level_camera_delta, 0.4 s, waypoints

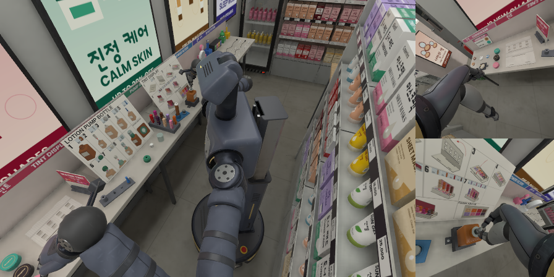R -144 749 1250, -1 100 5, -47 -5 88, 3, tips 16 35 125, 16 60 125, 7 45 63, -10 42 56, -22 42 51. L -333 547 133, 0 100 0, 100 0 7, 96, tips 15 12 123, 21 -106 124, 4 -106 125, -13 -107 122, -28 -104 102. Base. Camera 1731, -2 72 69, 100 3 0

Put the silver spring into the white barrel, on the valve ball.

R500515499499500499497t500509497i502491497m500500500r500500500l501499500 L500500500 B500500500
